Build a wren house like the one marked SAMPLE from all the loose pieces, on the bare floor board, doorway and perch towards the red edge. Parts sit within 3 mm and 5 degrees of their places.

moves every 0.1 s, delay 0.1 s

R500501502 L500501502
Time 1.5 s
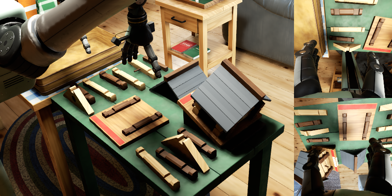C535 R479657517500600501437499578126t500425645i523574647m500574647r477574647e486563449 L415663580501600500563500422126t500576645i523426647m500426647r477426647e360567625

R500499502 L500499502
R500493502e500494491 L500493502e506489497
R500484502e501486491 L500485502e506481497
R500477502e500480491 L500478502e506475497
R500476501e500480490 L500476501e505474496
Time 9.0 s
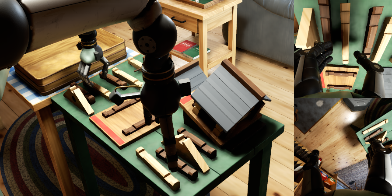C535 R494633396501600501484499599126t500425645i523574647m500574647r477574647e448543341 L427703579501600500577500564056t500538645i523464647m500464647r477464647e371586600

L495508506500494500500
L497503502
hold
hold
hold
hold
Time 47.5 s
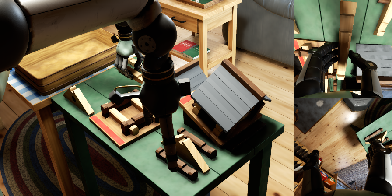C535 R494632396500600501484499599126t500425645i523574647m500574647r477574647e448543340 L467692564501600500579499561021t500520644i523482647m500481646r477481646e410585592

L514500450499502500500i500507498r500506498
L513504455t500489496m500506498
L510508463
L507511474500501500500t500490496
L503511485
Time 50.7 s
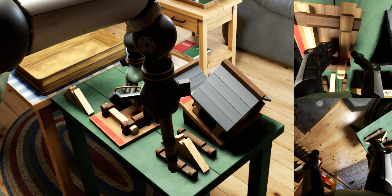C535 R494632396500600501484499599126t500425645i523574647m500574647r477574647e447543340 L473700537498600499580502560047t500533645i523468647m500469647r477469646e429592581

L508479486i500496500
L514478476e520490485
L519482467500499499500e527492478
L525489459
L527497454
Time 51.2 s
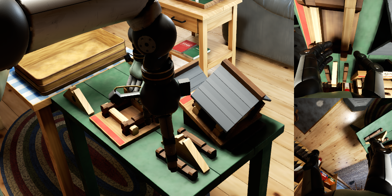C535 R494633396500600501484499599126t500425645i523574647m500574647r477574647e448543340 L482691522499600499580501560055t500537645i523464647m500465646r477465646e439588572

L528500452500499500500
L527502452
L528501452500499499500
L527501453
L527502454500499498500e524504449
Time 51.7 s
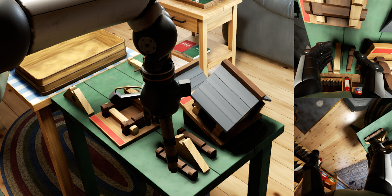C535 R494633396500600501484499599126t500425645i523574647m500574647r477574647e448543340 L496692496499600500579501562055t500538645i523464647m500465646r477464646e454592547

L527504455
L522505463
L516506471
L511505481
L506504490
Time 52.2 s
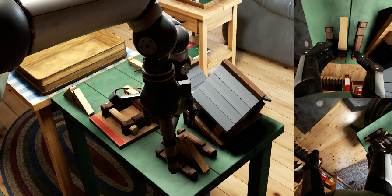C535 R494633395500600501484499599126t500425645i523574647m500574647r477574647e448543340 L507695476500600500578500562055t500538645i523464647m500465646r477464646e460594525

hold
L499500500
hold
hold
hold
hold
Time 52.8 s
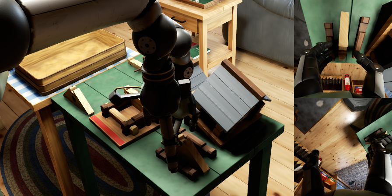C535 R494633395500600501484499599126t500425645i523574647m500574647r477574647e448543340 L508696475500600499578500562055t500538645i523464647m500465646r477464646e460595523

hold
L498499502
hold
hold
hold
L498505501501499500500t500497500i500504500m500503500r500503500
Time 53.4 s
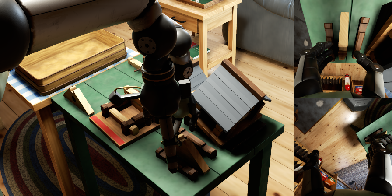C535 R494633396500600501484499599126t500425645i523574647m500574647r477574647e448543340 L507696475500600499578500562055t500538645i523464647m500465646r477464646e460595524

L498512501t500493500i500507500m500507500r500507500
L498518501t500490500i500510500m500510500r500510500
L498519500t500488500i500511500m500511500r500511500
L498515500t500488500i500512500m500512500r500512500
L498510501t500489500i500506500m500505500r500506500
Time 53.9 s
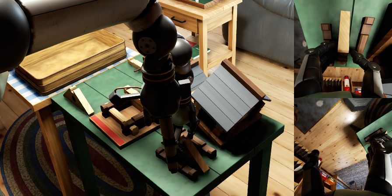C535 R494633395500600501484499599126t500425645i523574647m500574647r477574647e448543340 L507705475500600500578500563031t500526645i523477647m500477647r477477647e459600520

L498505502t500495500i500506500m500505500r500505500
Lt500499500i500501500m500501500r500501500
Lt500494498i500505498m500504499r500504499
L499498501t500486495i500509497m500507498r500508498
L498493502t500483493i500510497m500509497r500509497
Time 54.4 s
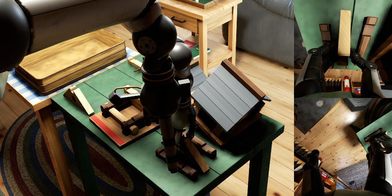C535 R494633395500600501484499599126t500425645i523574647m500574647r477574647e448543340 L507706475500600500578500563022t500521645i523481647m500481646r477481647e459601520

L496486503i500509497
L490476508i500510497m500509497r500509497
L482467514t500485494
L476462522
L471464527i500509497e492471540
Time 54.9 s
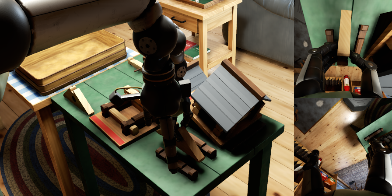C535 R494633395500600501484499599126t500425645i523574647m500574647r477574647e448543340 L501693481501600500578499563021t500520644i523481647m500481646r477481646e458593534

L467469532500499501500e489469540
L463475535e484476542
L462485538e477488544
Re503497502 L462491540e474493544
Re501499502 L461495542e470495543
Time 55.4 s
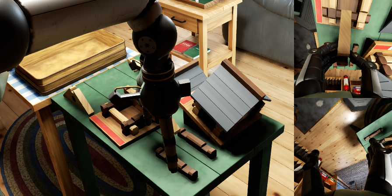C535 R494632396500600501484499599126t500425645i523574647m500574647r477574647e448542340 L483682501501600501577499563021t500520644i523481647m500481646r477481646e449582559

L462495543e467497542
L463495544e463496541
L464496544e460496539
L466495544e457497535
L467495545e453498533
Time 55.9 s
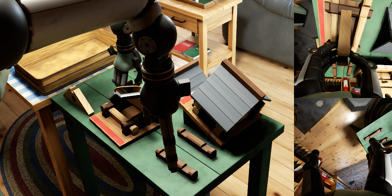C535 R494632396500600501484499599126t500425645i523574647m500574647r477574647e447542340 L465679526501600500577499563021t500520644i523481647m500481646r477481646e428580582

L467496546t500486495m500508498e450499529
L468496546e447498527
L468495547
L469496548
L471497548
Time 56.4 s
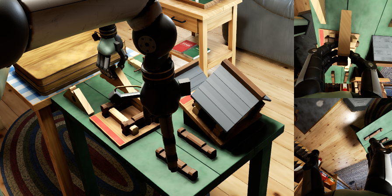C535 R494633396500600501484499599126t500425645i523574647m500574647r477574647e448542340 L449678552500600500577499563021t500520644i523482647m500481647r477481646e398580597

L474497548500500500500
L475502546
L477511543t500487495
L481524536
L486534528
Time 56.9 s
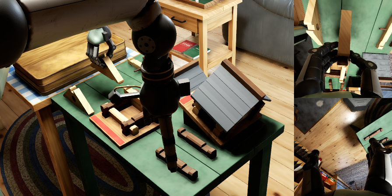C535 R494632396501600501484499599126t500425645i523574647m500574647r477574647e448542340 L438683577501600500577500563021t500520644i523482647m500481647r477481646e374583600

L489540520
L493539513
L495530508
L497517504
L498506501
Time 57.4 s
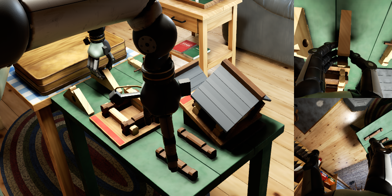C535 R494632396500600501484499599126t500425645i523574647m500574647r477574647e448542341 L435701584500600500577500563021t500520644i523482647m500481647r477481646e376586600

hold
L498499499
L499499499
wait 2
L500498498
L500498497
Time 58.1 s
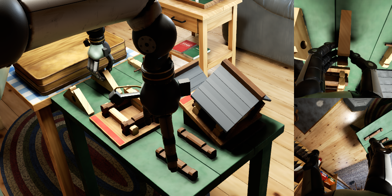C535 R494632396500600501484499599126t500425645i523574647m500574647r477574647e448542341 L435701585500600500577499563021t500520644i523482647m500481647r477481646e376586600

hold
hold
hold
L500502500
L500505501500499500500
L500507500
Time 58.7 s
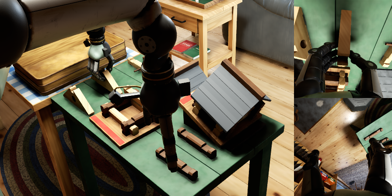C535 R494632396501600501484499599126t500425645i523574647m500574647r477574647e448542341 L435702584500600500577500563021t500520644i523482647m500481647r477481646e377587600

L500508500501499500500
L499508500
L499506499500500500500
L499504499
L499502499
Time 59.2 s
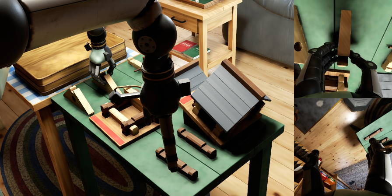C535 R494632396500600501484499599126t500425645i523574647m500574647r477574647e448542341 L435707585500600501577500564021t500520644i523482647m500481647r477481646e380588600

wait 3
Lt500493498i500504499m500504499r500504499
L499501499t500501500i500501500m500501500r500501500
L499500499i500499500m500499500r500499500
hold
L500499500t500500499i500499500m500499500r500499500
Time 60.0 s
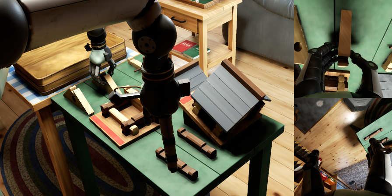C535 R494633396500600501484499599126t500425645i523574647m500574647r477574647e448542341 L435707584500600501577500564024t500522645i523481647m500481647r477481646e380588599

L500498500t500501500i500498500m500498500r500498500
L499497499t500505500i500494500m500494500r500495500
L499496499t500506500i500494500m500494500r500494500
L499493499t500505500
L500487499
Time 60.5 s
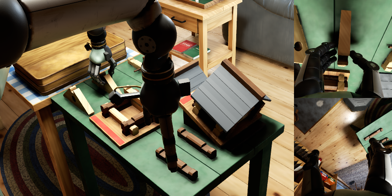C535 R494632396501600501484499599126t500425645i523574647m500574647r477574647e448542341 L435705584500600501577500564035t500527644i523475647m500475647r477475646e379587600

L501476500
L502468502
L509468507
L517475514500501501500
L526490523500502501500
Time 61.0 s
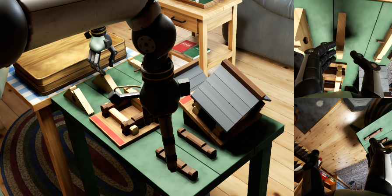C535 R494632396501600501484499599126t500425645i523574647m500574647r477574647e448542341 L439691588500600501577500564037t500528644i523474647m500474647r477474646e376585600

L533504529e535499500
L537513532500502500500e543500497
L539516534e548502494
L539518535501502500500
L537517534501502500500
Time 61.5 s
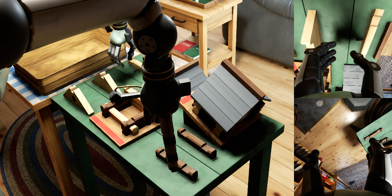C535 R494632396501600501484499599126t500425645i523574647m500574647r477574647e448542341 L460698605499600500579501561037t500528644i523474647m500474647r477474646e399586596

L533515530501502499500
L527512524501502499500
L519508518
L511504510
L505501504
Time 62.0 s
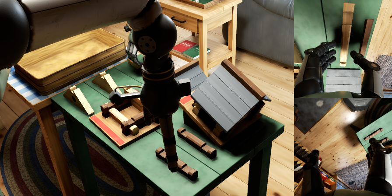C535 R494633396500600501484499599126t500425645i523574647m500574647r477574647e447542340 L474704616499600500581501559037t500528644i523474647m500474647r477474646e417592588

hold
hold
hold
L499506499
L499513498
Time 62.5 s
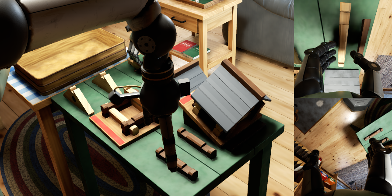C535 R494632396501600501484499599126t500425645i523574647m500574647r477574647e447542340 L475705616500600500581500559037t500528644i523474647m500474647r477474646e418593588

L499517497
L499518498
L499515499
L499511499
hold
